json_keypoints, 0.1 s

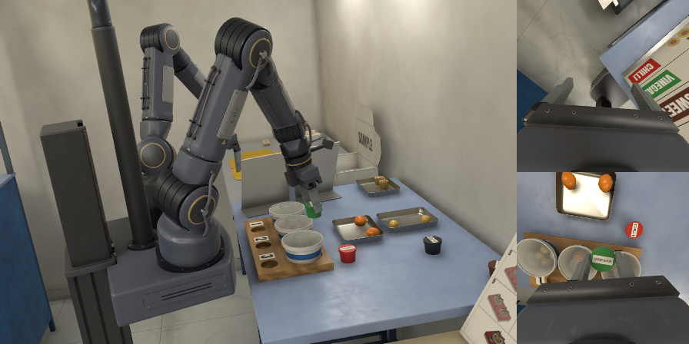R 411 -79 987, 21 0 -98, 0 -100 0, 45. L 315 422 991, 0 0 -100, 57 -82 0, 110. Base. Camera -103 -1219 1472, 30 91 -29, 93 -34 -11
{"right": {"points": [385.3, -79.6, 1104.0, 411.0, -46.9, 986.9, 410.8, -111.6, 986.7]}, "left": {"points": [314.4, 422.1, 1111.5, 351.7, 368.4, 991.8, 277.4, 474.6, 991.2]}, "base": [0.0, 0.0, 0.000]}

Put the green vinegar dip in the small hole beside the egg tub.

{"right": {"points": [334.6, -50.0, 1104.3, 359.7, -19.0, 987.1, 359.6, -79.8, 986.8]}, "left": {"points": [314.4, 422.1, 1111.4, 351.7, 368.4, 991.7, 277.4, 474.6, 991.1]}, "base": [0.0, 0.1, 0.000]}
